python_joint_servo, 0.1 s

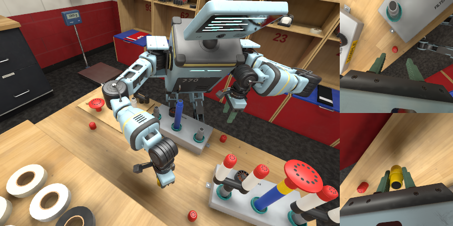R joints 119 38 -90 75 -93 86 -72, 626 -273 66, 1 0 -100, -95 -32 -1, 32. L joints 129 24 -80 116 100 -99 -4, 411 59 197, 0 0 -100, -99 11 0, 57. Torso joints 304. Base. Camera 890 -320 705, -70 15 -70, 14 99 7
right.servo_j([2.084, 0.659, -1.579, 1.301, -1.619, 1.499, -1.254])
right.gripper.move(0.032)
left.servo_j([2.256, 0.427, -1.399, 2.020, 1.741, -1.722, -0.067])
left.gripper.move(0.057)
torso.move(0.304)
base.move(0.000, 0.000, 0.000)

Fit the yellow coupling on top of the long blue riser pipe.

right.servo_j([2.131, 0.736, -1.555, 1.508, -1.593, 1.563, -1.091])
right.gripper.move(0.026)
